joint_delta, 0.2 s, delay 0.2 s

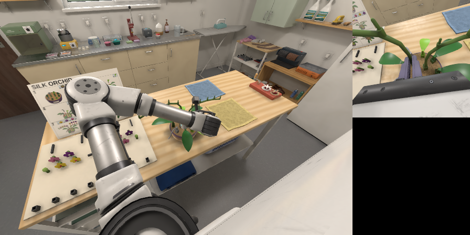R joints -13 108 103 135 134 100 -125, 640 -267 148, 84 1 -54, 1 -100 0, 7. Torso joints 664. Base. Camera 242 -36 607, 62 -31 -72, -45 -89 0

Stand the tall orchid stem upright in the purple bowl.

R505492514498512501494493 B500500500
